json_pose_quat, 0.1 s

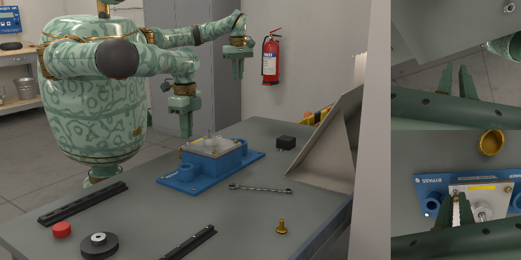R 380 -106 124, 0 0 -100, 19 98 0, 12. L 418 361 212, 0 0 -100, -80 -59 0, 13. Base. Camera 799 -1126 491, -34 89 -31, 94 35 -4
{"right": {"position": [0.380, -0.106, 0.124], "rotation": [0.000, 0.093, 0.996, 0.000], "gripper": 0.012}, "left": {"position": [0.418, 0.361, 0.212], "rotation": [0.002, 0.893, -0.451, -0.001], "gripper": 0.013}, "base": [0.000, 0.000, 0.000]}

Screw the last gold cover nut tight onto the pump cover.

{"right": {"position": [0.380, -0.106, 0.113], "gripper": 0.000}}
